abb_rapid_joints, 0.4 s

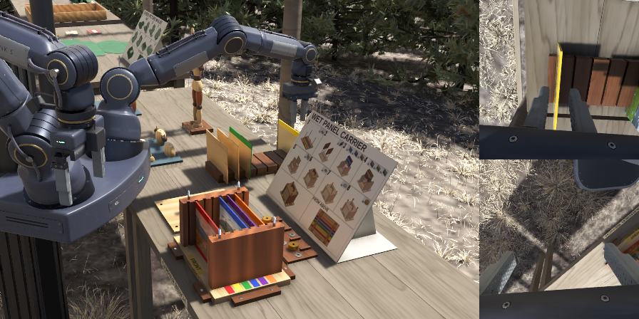R joints -15 -17 -28 115 -28 77 -7, 269 -370 1141, 0 0 -100, 0 100 0, 110. L joints 23 57 -47 43 26 75 77, 506 607 965, -1 -1 -100, -77 -63 1, 24. Torso joints 591. Base. Camera 800 -1221 1629, -24 88 -41, 96 27 2
T_ROB_R: MoveAbsJ [-14.8,-16.7,-28.2,115.3,-28.2,76.5,-6.7], vmax, fine, tool0;
T_ROB_R: g_MoveTo 110.0;
T_ROB_L: MoveAbsJ [23.5,57.3,-47.2,43.1,25.8,74.6,77.5], vmax, fine, tool0;
T_ROB_L: g_MoveTo 23.9;
Set_torso [591.0];
Set_base [0.0,0.0,0.0];

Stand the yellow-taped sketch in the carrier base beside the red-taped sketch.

T_ROB_R: MoveAbsJ [-14.8,-16.7,-28.1,115.3,-28.2,76.5,-6.7], vmax, fine, tool0;
T_ROB_L: MoveAbsJ [24.6,58.9,-46.8,42.2,26.3,73.4,77.9], vmax, fine, tool0;
Set_base [0.0,0.1,0.0];
